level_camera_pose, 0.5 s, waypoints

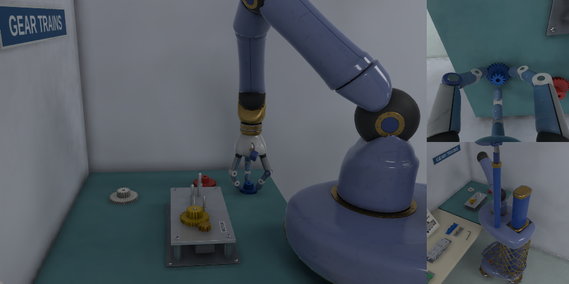R 112 450 992, 2 100 0, -87 1 49, 45, tips 0 -30 147, 26 15 147, -27 15 147. Base. Camera 478, 1 32 95, 100 -2 0
R528612498502600500413501549045t500500500i500500500m500500500 B500500500

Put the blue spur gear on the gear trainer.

R528613498502600500413501549036t500505500i496497500m504498500
